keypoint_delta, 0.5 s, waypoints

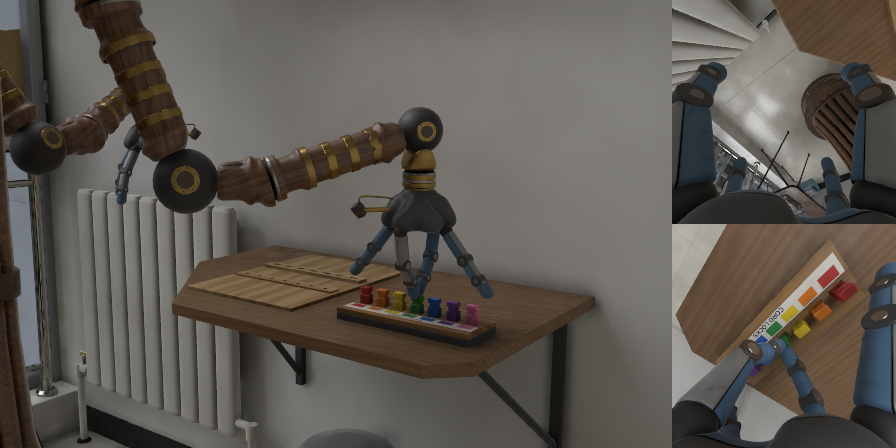R 148 357 1423, 0 100 0, 62 0 79, 0, tips 0 -10 180, 141 0 163, 1 5 178, -140 0 163. L -455 258 1986, 0 100 0, 88 0 -48, 195, tips 0 110 179, 110 0 179, 0 -110 179, -110 0 179. Camera 432, 0 17 99, 100 0 0

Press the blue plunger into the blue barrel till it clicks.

R528498477496501496502501503t500505497i500500500m499498499r500500500 L501499500499501500499501499
